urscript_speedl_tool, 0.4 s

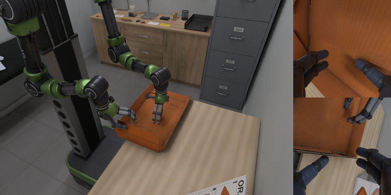R -105 672 621, 70 71 2, 71 -70 2, 50, tips 0 -34 146, 12 34 147, -12 34 147. L 32 760 721, -15 82 -55, 24 57 79, 48, tips 0 32 144, 12 -33 147, -12 -33 147. Base. Camera 1595, -2 64 76, 100 4 0

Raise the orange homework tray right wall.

speedl(in_tool([0.002, 0.003, 0.003, -0.01, -0.02, 0.01]), a=5) # right
rq_move(157) # right
set_thumb([0.000, 0.000, 0.000]) # right
set_index([0.000, 0.000, 0.000]) # right
set_middle([0.000, 0.000, 0.000]) # right
speedl(in_tool([0.000, 0.000, 0.000, 0.00, 0.00, 0.00]), a=5) # left
rq_move(87) # left
set_thumb([0.000, 0.000, 0.000]) # left
set_index([0.000, 0.000, 0.000]) # left
set_middle([0.000, 0.000, 0.000]) # left
set_base([0.000, 0.000, 0.000])
